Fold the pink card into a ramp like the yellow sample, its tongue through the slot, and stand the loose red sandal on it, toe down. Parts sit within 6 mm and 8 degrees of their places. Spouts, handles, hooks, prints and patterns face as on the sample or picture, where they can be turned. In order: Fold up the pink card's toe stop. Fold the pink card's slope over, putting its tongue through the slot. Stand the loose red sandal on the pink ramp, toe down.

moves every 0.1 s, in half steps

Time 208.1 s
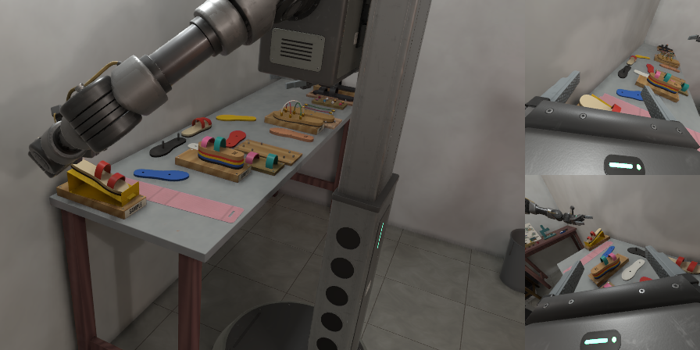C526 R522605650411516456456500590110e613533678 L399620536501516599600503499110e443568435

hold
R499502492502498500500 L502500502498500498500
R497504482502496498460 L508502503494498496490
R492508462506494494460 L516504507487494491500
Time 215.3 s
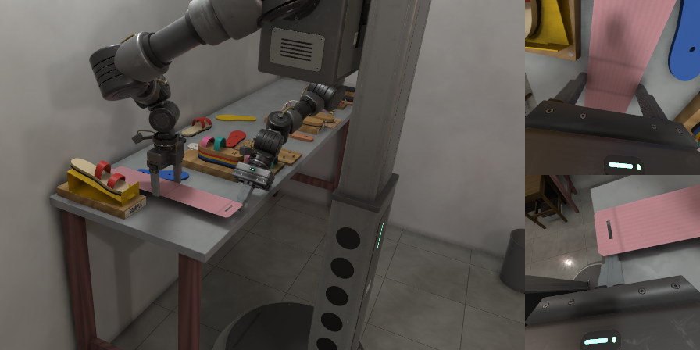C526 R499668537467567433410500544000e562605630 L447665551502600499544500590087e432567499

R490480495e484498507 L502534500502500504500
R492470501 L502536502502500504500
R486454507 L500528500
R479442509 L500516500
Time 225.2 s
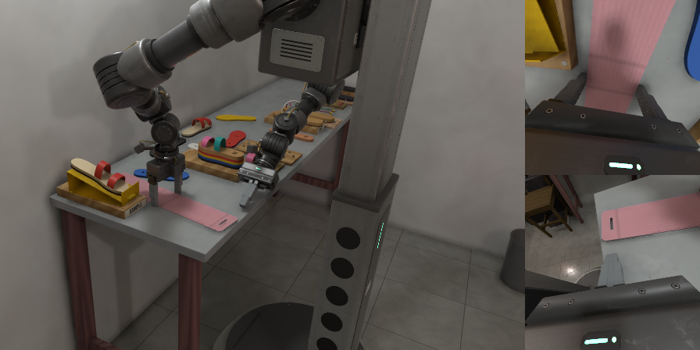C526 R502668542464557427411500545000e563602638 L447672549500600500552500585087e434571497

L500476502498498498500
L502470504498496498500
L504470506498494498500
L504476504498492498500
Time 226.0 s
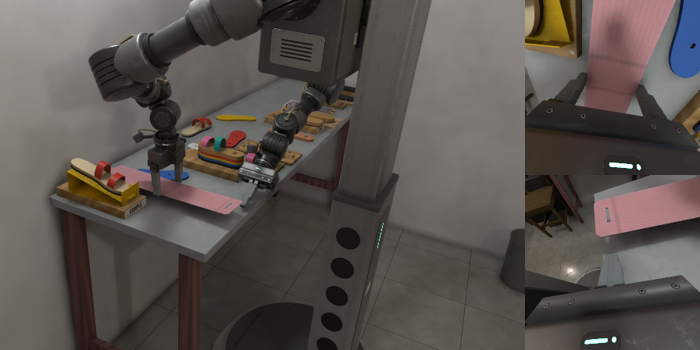C526 R502668542464557427411500545000e563602638 L448663550503600499545500589087e432568498

hold
hold
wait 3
R498500496
R493500490498500502500
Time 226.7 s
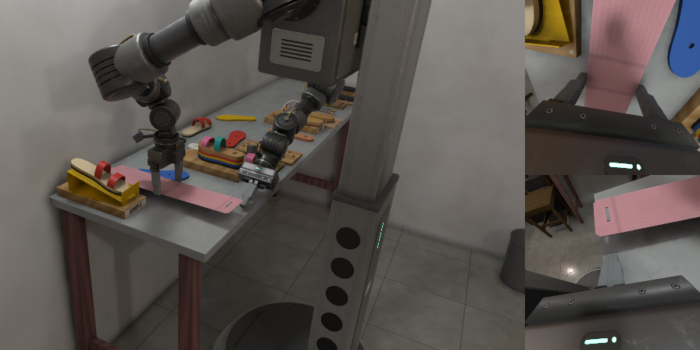C526 R502668542464557427411500545000e563602638 L448663550503600499545500589087e432567498

R487500481496500502500
R484500475494500502500 L500502500
R484496475494500502500 L500508500500498502500
R487494479492500505500 L500516500
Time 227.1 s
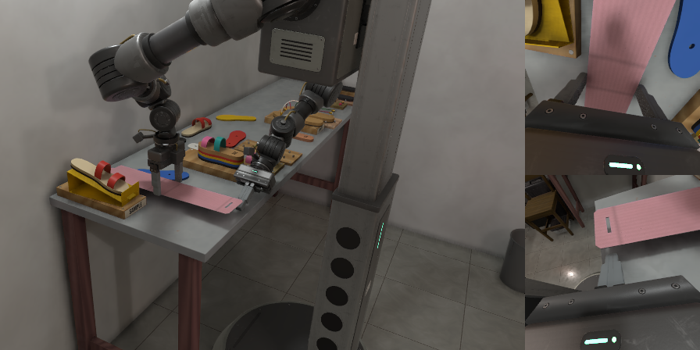C526 R499668537463554424410500544000e560603634 L448664550503600499544500590087e432568498

R489490489492500505500 L500528500500500504500
R494486494490500505500 L500536500502500504500
R492478501488500507500 L502536500502500504500
R492472501488500507500 L500528500
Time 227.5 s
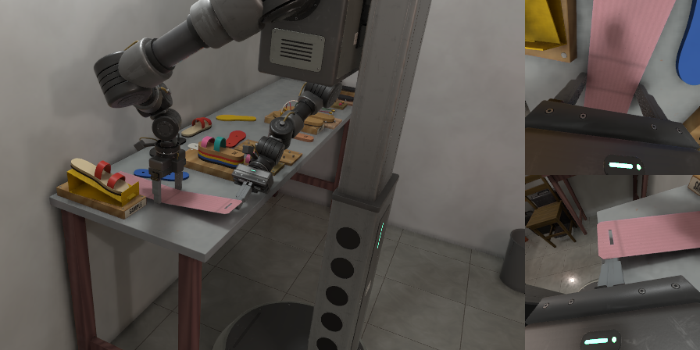C526 R498666535461548421410500544000e560604634 L448669550501600499544500590087e435571498

R488460503486500507500 L500516500
R484452505483500509500 L500508500
R478448507483500509500
R475446510484500507500 L502506498500500500500
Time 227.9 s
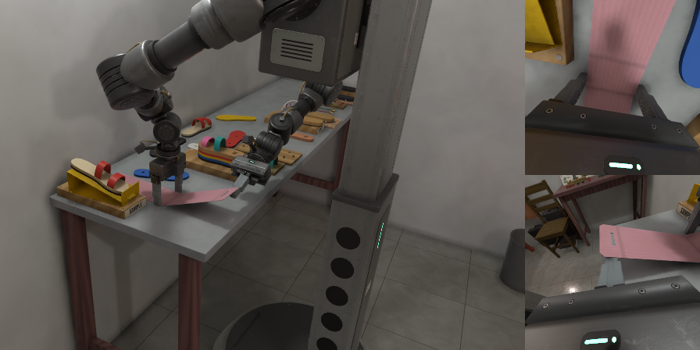C526 R494656536458536416410500544000e560602637 L448672551500600500544500590087e435572499

R471446512486500507500
R469450514488500505500
R469454514492500503500
R469460514496500502500
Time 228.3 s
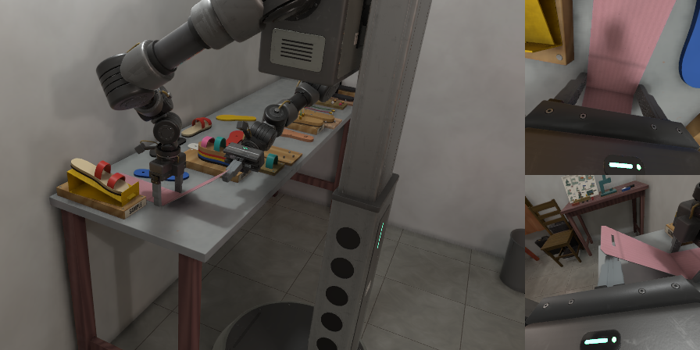C526 R488645539457527414410500544000e558600641 L448672551500600500544500590087e435572498

R475470512
R482482507
R492490503
hold
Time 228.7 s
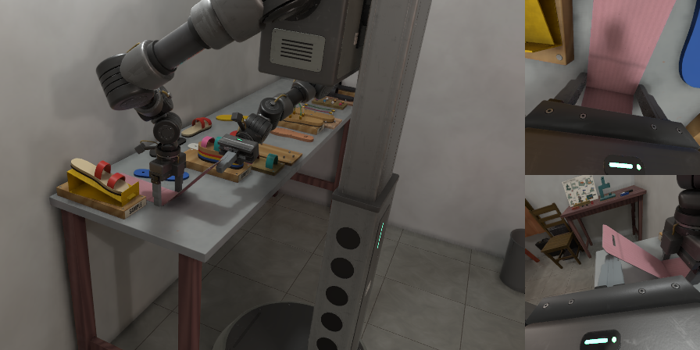C526 R484641541457527414410500544000e556599643 L448672551500600500544500590087e435572498

R500500500
hold
hold
R508510497502500498500
R518524493508500495500
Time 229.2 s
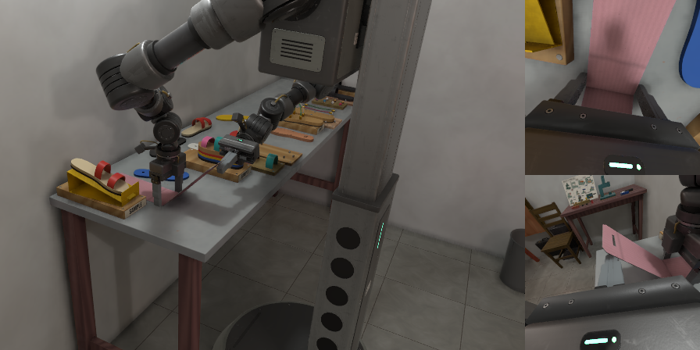C526 R486642540457528414410500544000e556599642 L448672551500600500544500590087e435572498

R531546488516500493500
R541562483523500488500
R545576483529500486500 L500504498
R543582483531500484500 L500504500500500500510
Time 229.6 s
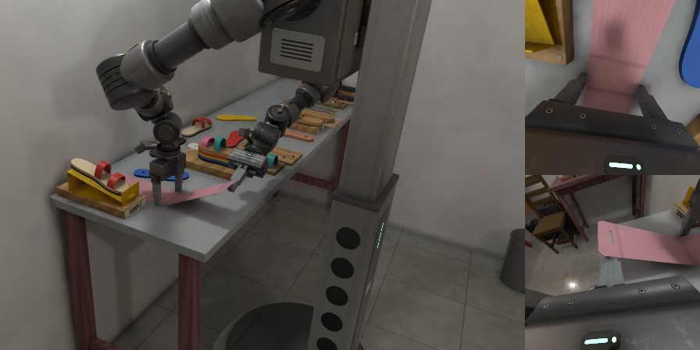C526 R494656537460546421410500544000e558601639 L448672551500600500544500590087e435572498

R533576486529500484500 L500502500500500500508
R525564486525500486500 L500500500
R519548491521500491500
R513530491516500493500 L500498500
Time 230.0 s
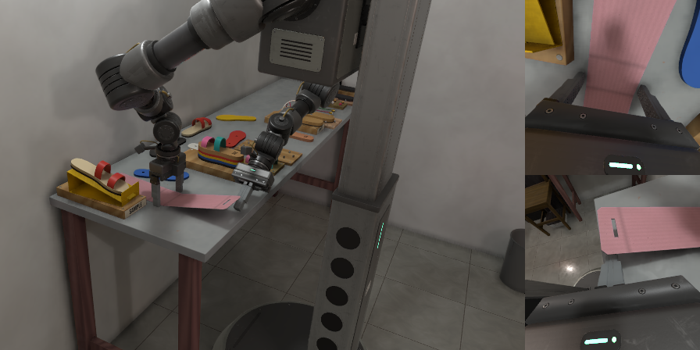C526 R499668535465562430410500544000e558604633 L448672551500600500544500590095e435572499

R508514495 L504492498
R502506498504500498500 L508484495
L516476493
R500500498 L523474488500500502460
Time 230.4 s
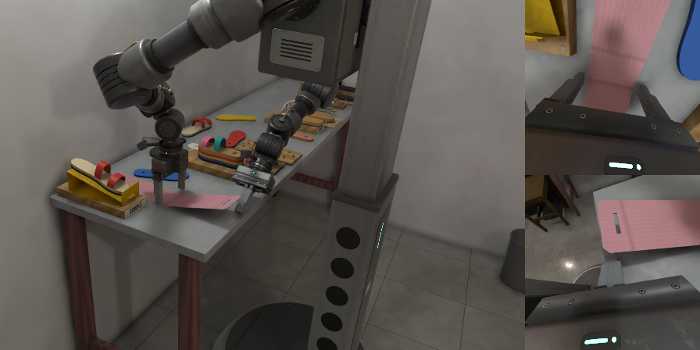C526 R500669534466564432410500544000e557604632 L450668550500600500544500590095e434571497

L533478482500500502460
L539484479500500502460
L535492484500500502463
L525502488
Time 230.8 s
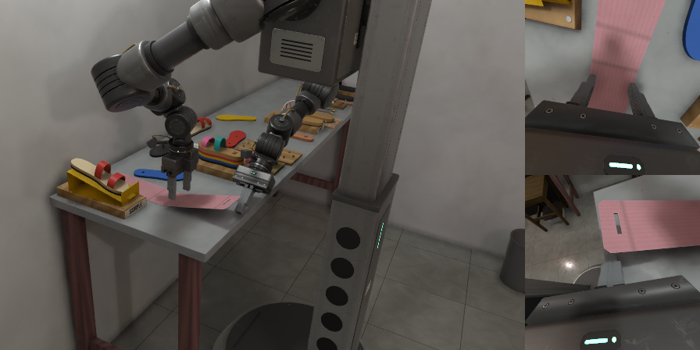C526 R500669534466564432410500544000e557604632 L456665546498600500544500590058e434572495

L514516493
L506528496500500498500
R496496498 L504534498
R492492497502500500500 L504534500
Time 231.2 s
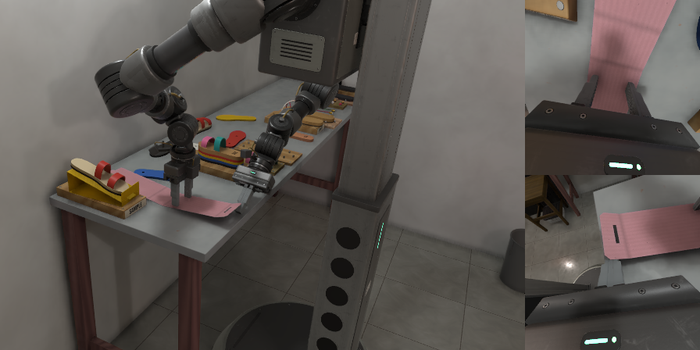C526 R499669534466565432410500544000e557604632 L458670545499600500544500590050e436575494

R483480491504500498500 L504526500
R475470486 L502524500
R467476492502500498500
R462484498
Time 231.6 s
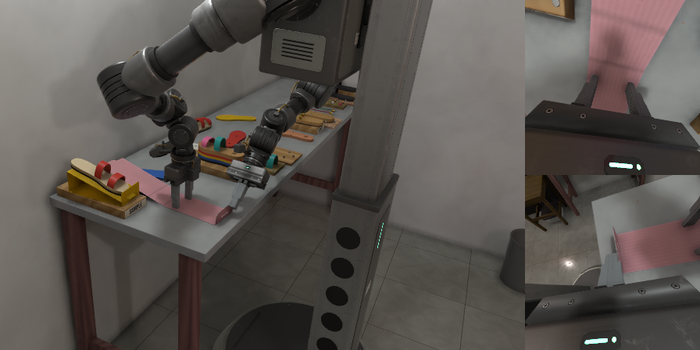C526 R495664532467567433410500544000e552604631 L459672545499600501545500590050e437575494

R462496506498500502500
R465510512494500502500
R473522514492500503500
R481524511492500505500
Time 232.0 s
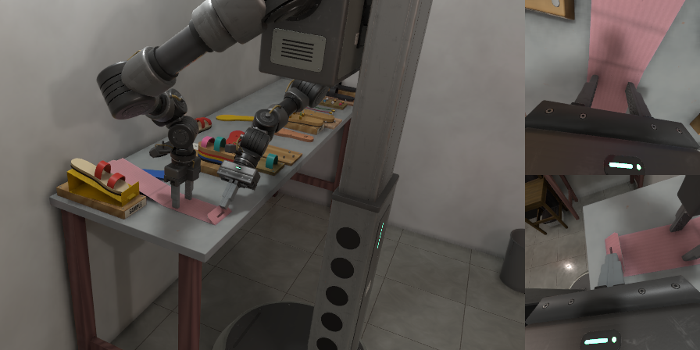C526 R488667534466563430410500544000e548603631 L459672545499600500545500590050e437575494

R488518507
R494512504498500502500
hold
hold
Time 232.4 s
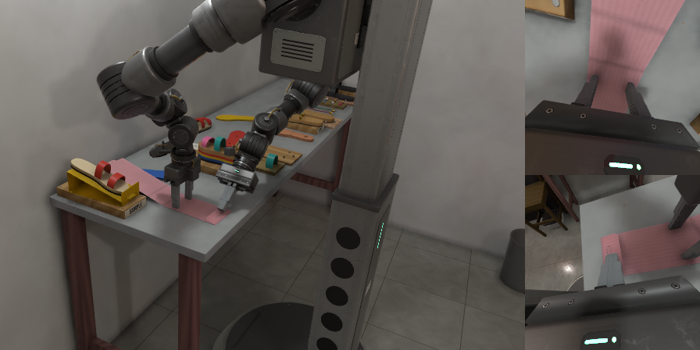C526 R487669534465561429410499544000e548603630 L459672545499600500545500590050e437575494

hold
R498494502
R498486504502500498500
R497472512502502498500
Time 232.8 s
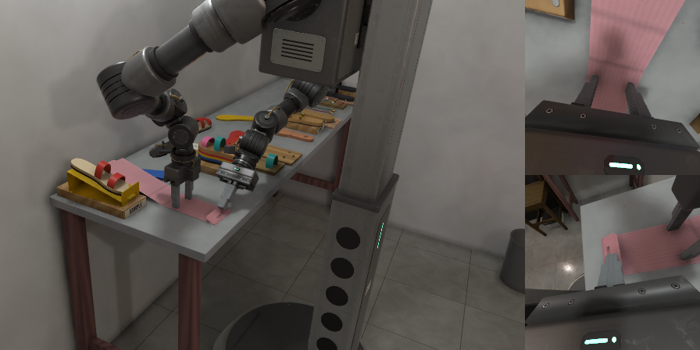C526 R487667535465562430410500544000e548603631 L459672545499600500545500590050e437575494

R493460518502502498500e503492522
R488458527 L502512500
R482464527498500500500 L500508500
R478480525 L496498502
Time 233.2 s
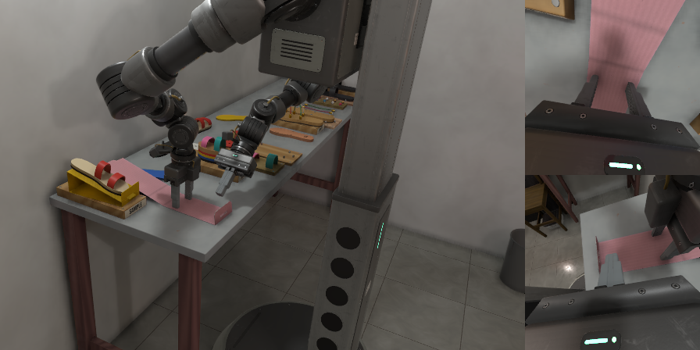C526 R485659540465562430411500545000e548601636 L459672545499600500545500590050e437575494

R479492521498500500500 L490486505500500500540
R477502517498500500500 L477470512500500500540
R473506516 L461458521502500504540e477464514
R463510516 L440456532505500512540
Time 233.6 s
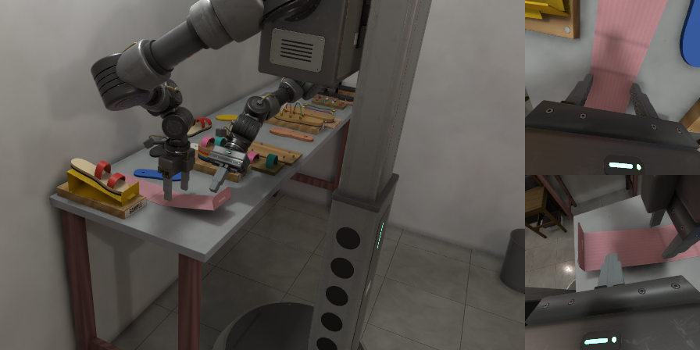C526 R479659544465562430411500545000e545599638 L452665548497600501545500590074e434571495

R451516519 L424460541509500519528
R441520522 L413468546514500529500
R437522522 L401470548518500537500
R441522520 L401472548518502537500
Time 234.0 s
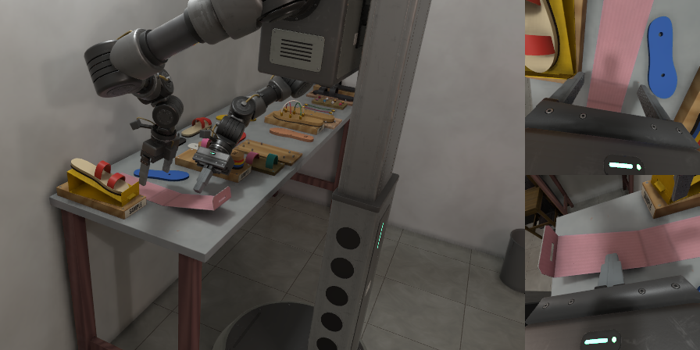C526 R469663548465561429411501545000e537597636 L436659557479597510545500590095e430565497

R451524517 L401474548518500533500
R467526512 L403478548514500525500
R482528507 L407482548509500519500
R494530502 L413484546507500516500
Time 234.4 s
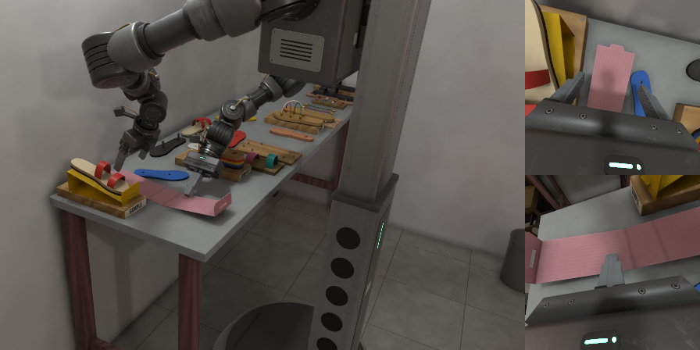C526 R461669551465561429411501545000e530596632 L413654568460590519545501589095e428561499

R500528500 L422486541507500512500
R502522500 L440490530505500508500
R506526504 L463496518504500504500
L481500509502500502500
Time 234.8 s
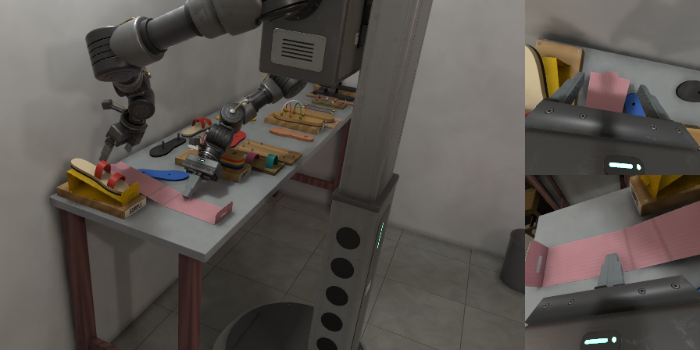C526 R460670550464559428411500545000e530597630 L403652573456587522545500590095e428559503

hold
L496502502
hold
L498500500
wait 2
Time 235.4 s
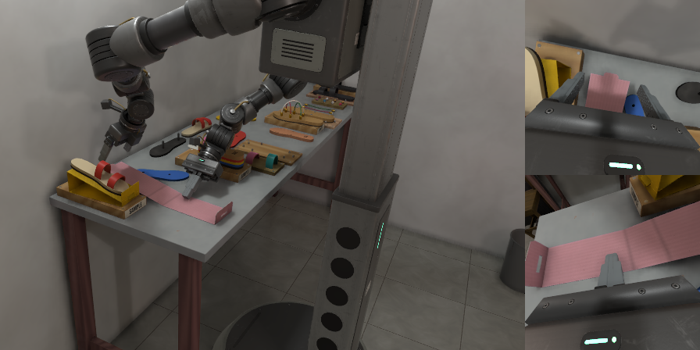C526 R460670550463559428411500545000e530597631 L402652574455587522545500590095e428559503

hold
hold
R506526506
L496504500
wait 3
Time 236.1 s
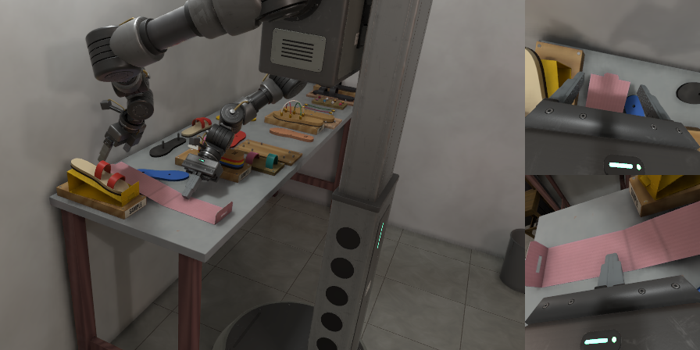C526 R460670550463559428411500545000e530597630 L402652574455587522545500590095e428559503

L492508503
L486514505
L480526507500500500500
L475534512
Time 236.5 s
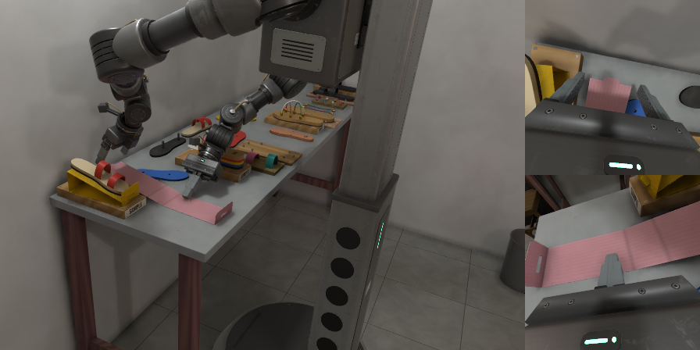C526 R460670550463559428411500545000e530597630 L399656575455587522545500590095e429560505

L479538509
L484538505
L492530503
L496520500
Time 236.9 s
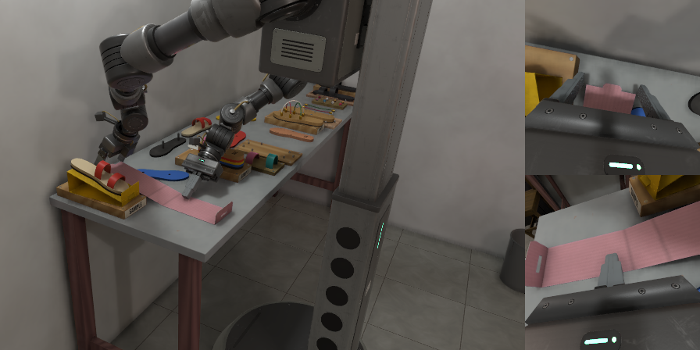C526 R460670550463559428411500545000e530597630 L397662576455587522544500590095e433564509

hold
hold
hold
L498502500500500500497
L498502500500500500496
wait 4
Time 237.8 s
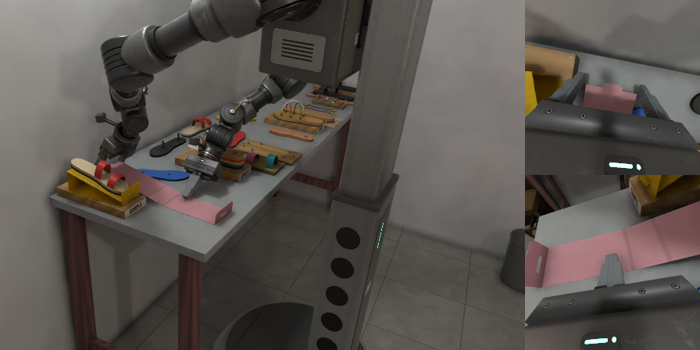C526 R460670550463559428411500545000e530597630 L397663576455586522545500590095e433565509

hold
hold
L498502500500500500497
hold
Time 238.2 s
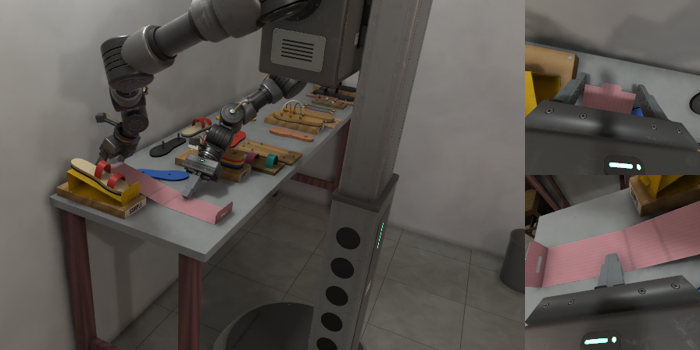C526 R460670550463559428411500545000e530597631 L397663576455586522545500590088e433565509

L496502500500500500497
hold
hold
L496502500500500500496
L496502500500500500509
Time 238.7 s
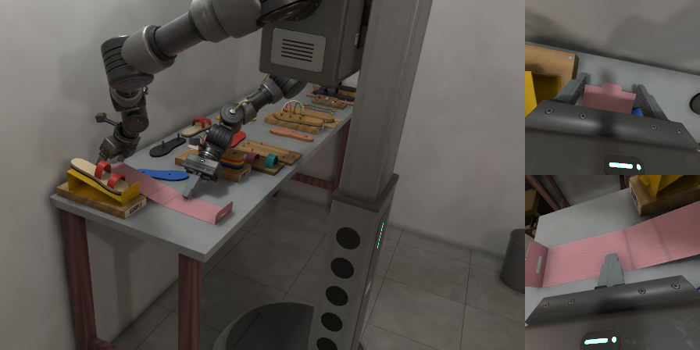C526 R460670550463559428411500545000e530597630 L397663576455586522545500590088e433565509

hold
hold
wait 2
L498498500
L500490500502500502500
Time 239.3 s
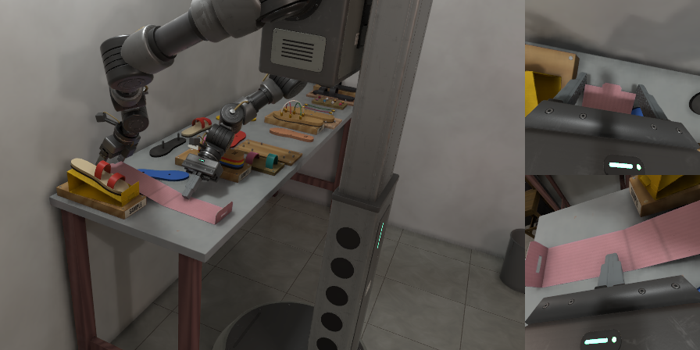C526 R460670550463559428411500545000e530597630 L397662576455586522544500590088e433565509

L502480498502500506500
L504470498505500508500
L508458495507500510500e478476475
L512448493507500514500
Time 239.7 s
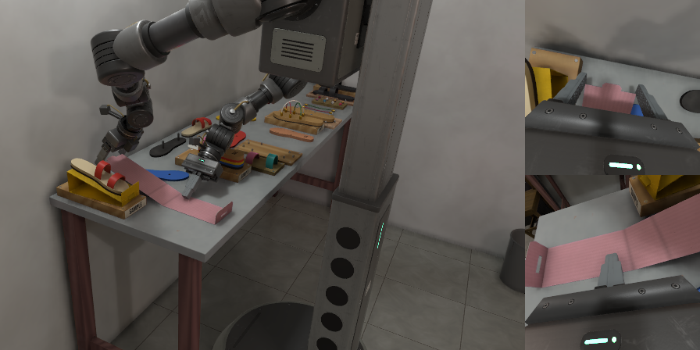C526 R460670550464559428411500545000e530597630 L398656575450583525544500590088e430561504

L517438491509500515500
L525430486509500517500
L537420482511500519500
L549416475511502521500
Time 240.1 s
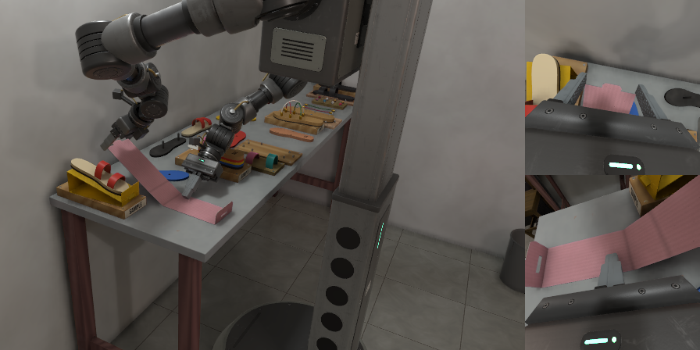C526 R460670550464559428411500545000e530597630 L406638571437572530544500590088e425556496

L558420470511502519500
L566428468509500515500
L574440465507500510500
L582448463504502506500
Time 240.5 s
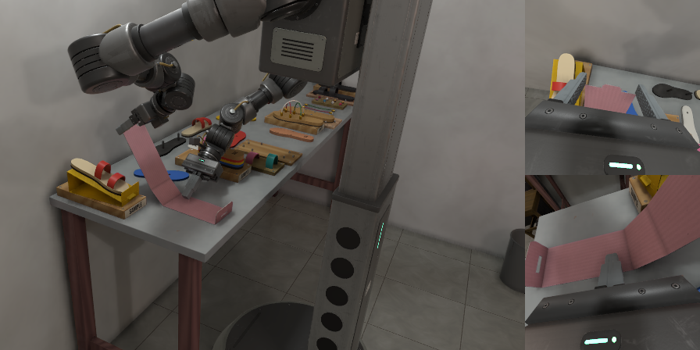C526 R460670550464559428411500545000e530597630 L420623564430563534544500590088e426561486

L588458458
L591466454
L593478452500500498500e563572450
L591490454498500494500
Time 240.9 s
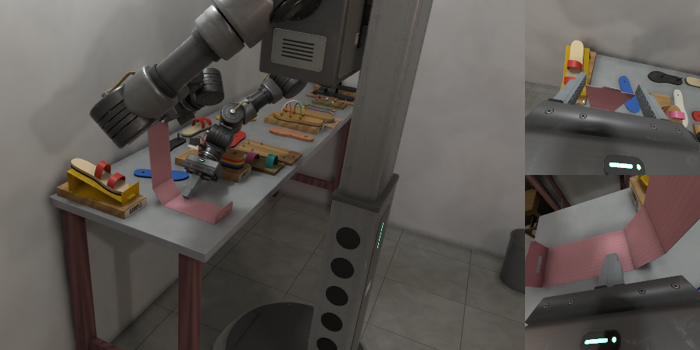C526 R460670550463559428411500545000e530597630 L440616555430563534544500590088e441582472

L593506452495500490500
L595518452493500486500
L595532452491502483500
L591546454489502479500
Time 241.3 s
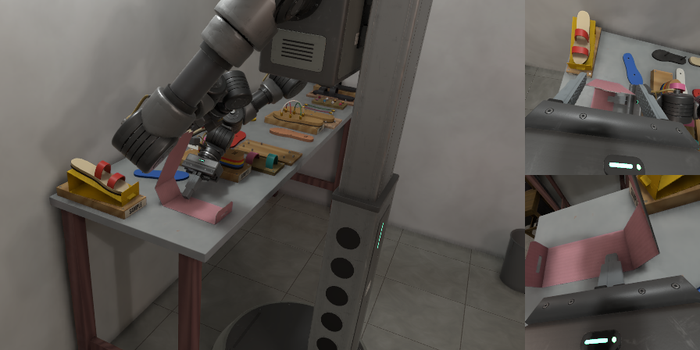C526 R460670550464559428411500545000e530597630 L460620545437571531544500590088e453591466

L587562454486502477500
L580570459486500475500
L572584461484500469500
L562594466482500463500
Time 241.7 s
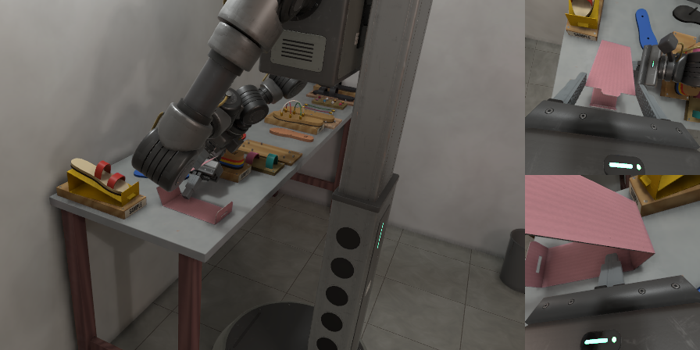C526 R460670550464559428411500545000e530597630 L477635536453585523544500590088e464597459

L549602475479502459500
L537606484477502457500
L521596491482500463500
L510582495486500469500
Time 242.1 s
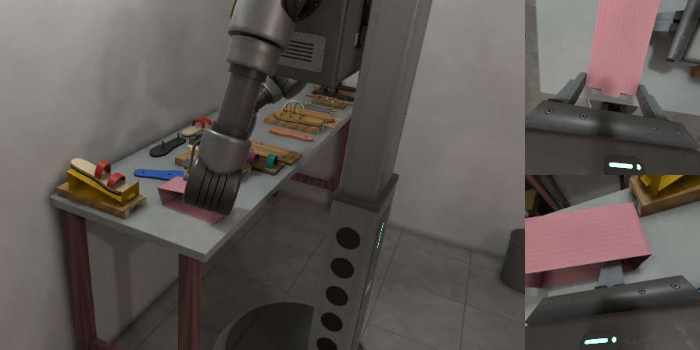C526 R460670550464559428411500545000e530597630 L484656533480597510544500590088e489604450

L500566500488500477500
L498554500491500483500
L494536500495500488500
L494524500499500492500
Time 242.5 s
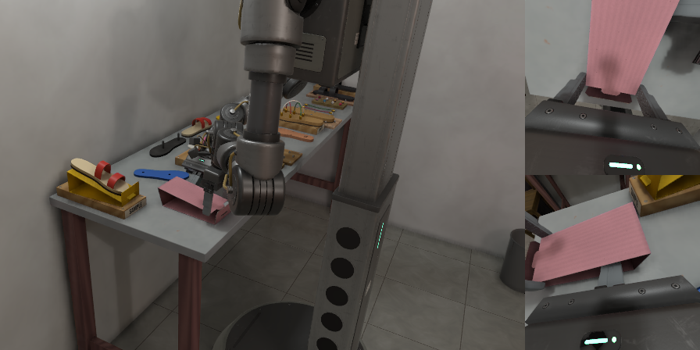C526 R460670550464559428411500545000e530597630 L484665533490599504544501590088e509609456

L496512500500500496500
hold
hold
hold
hold
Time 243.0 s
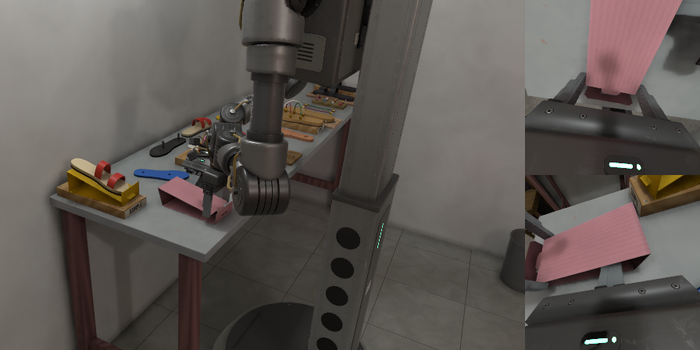C526 R460670550463559428411500545000e530597630 L484667533492600504544500590088e512609457

L498506500498500494500
L502512498495500488500
L508514495493500488500
L510512493495500490500
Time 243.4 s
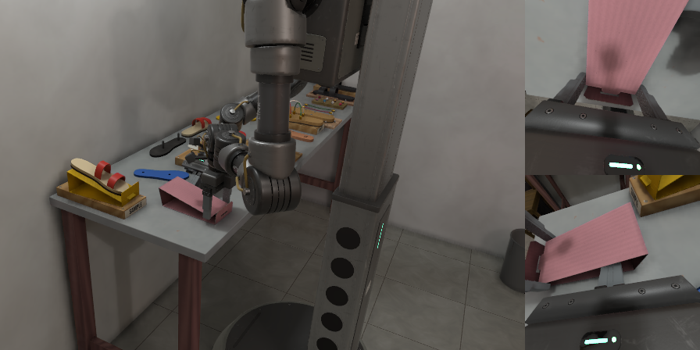C526 R460670550463559428411500545000e530597630 L485668532497600501544501590088e517609461

L512508493
L512506493
L508504495
L504502498
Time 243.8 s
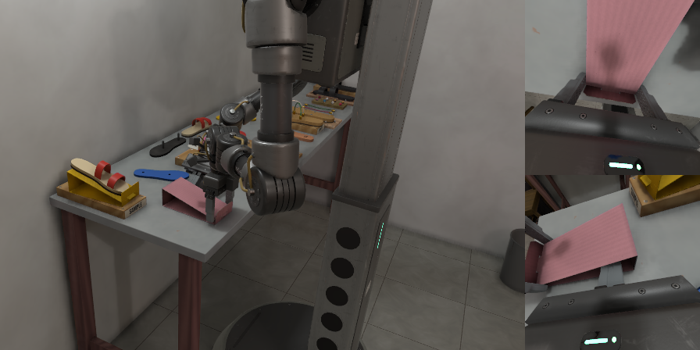C526 R460670550464559428411500545000e530597630 L487669531499600500544500590088e519609461

L502502498
L500502500
L498500500
hold
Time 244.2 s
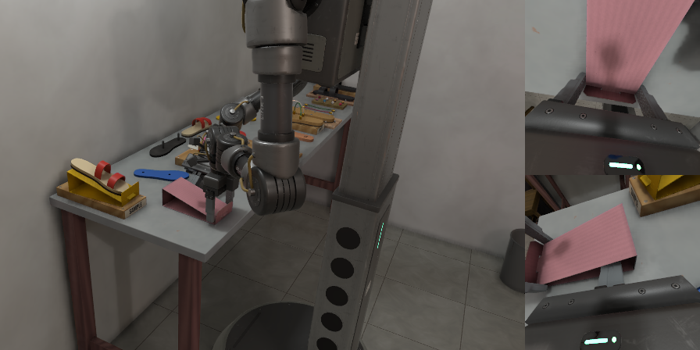C526 R460670550463559428411500545000e530597630 L487669531500600500544500590088e519609461

hold
L498502500
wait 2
L498502500500500500512
hold
